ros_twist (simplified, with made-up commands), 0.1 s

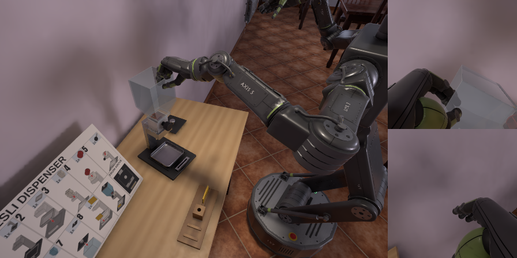R 529 -230 435, 43 65 -63, 86 -51 6, 96, tips 15 -12 123, 21 106 124, 4 106 125, -13 107 122, -28 104 102. L 500 516 387, 51 35 -78, -85 13 -50, 0, tips 16 -41 122, 23 -57 124, 7 -56 125, -10 -43 56, -22 -42 51. Base. Camera 28 910 762, 48 -55 -69, -76 -65 -1

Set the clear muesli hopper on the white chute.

right_twist: {linear: {x: 0.000, y: 0.000, z: 0.000}, angular: {x: 0.00, y: 0.00, z: 0.00}}
right_gripper: {position: 0.096}
right_thumb: {thumb_x: 0.000, thumb_y: 0.000, thumb_z: 0.000}
right_index: {index_x: 0.000, index_y: 0.000, index_z: 0.000}
right_middle: {middle_x: 0.000, middle_y: 0.000, middle_z: 0.000}
right_ring: {ring_x: 0.000, ring_y: 0.000, ring_z: 0.000}
right_little: {little_x: 0.000, little_y: 0.000, little_z: 0.000}
left_twist: {linear: {x: 0.009, y: 0.015, z: -0.016}, angular: {x: 0.02, y: -0.07, z: 0.00}}
left_gripper: {position: 0.000}
left_thumb: {thumb_x: 0.000, thumb_y: 0.000, thumb_z: 0.000}
left_index: {index_x: 0.000, index_y: 0.000, index_z: 0.000}
left_middle: {middle_x: 0.000, middle_y: 0.000, middle_z: 0.000}
left_ring: {ring_x: 0.000, ring_y: 0.000, ring_z: 0.000}
left_little: {little_x: 0.000, little_y: 0.000, little_z: 0.000}
cmd_vel: {linear: {x: 0.000, y: 0.000}, angular: {z: 0.00}}
